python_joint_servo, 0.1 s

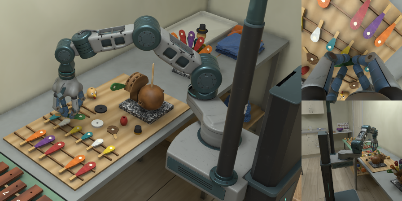R joints 30 -71 48 66 0 66 52, 578 245 102, 1 0 -100, 98 -19 0, 19, tips 0 -20 159, 14 0 157, 0 18 159, -30 0 160. Torso joints 586. Base. Camera -515 1151 1114, 51 -66 -56, -76 -64 6
arm.servo_j([0.521, -1.242, 0.839, 1.144, 0.004, 1.153, 0.903])
arm.gripper.move(0.019)
arm.move_thumb(0.000, -0.020, 0.159)
arm.move_index(0.014, 0.000, 0.157)
arm.move_middle(0.000, 0.018, 0.159)
arm.move_ring(-0.030, 0.000, 0.160)
torso.move(0.586)
base.move(0.000, 0.000, 0.000)

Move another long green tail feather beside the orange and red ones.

arm.servo_j([0.459, -1.278, 0.856, 1.118, 0.004, 1.162, 0.756])
arm.gripper.move(0.004)
arm.move_thumb(0.000, -0.013, 0.156)
arm.move_index(0.011, 0.001, 0.155)
arm.move_middle(0.000, 0.012, 0.156)
arm.move_ring(-0.022, 0.000, 0.157)
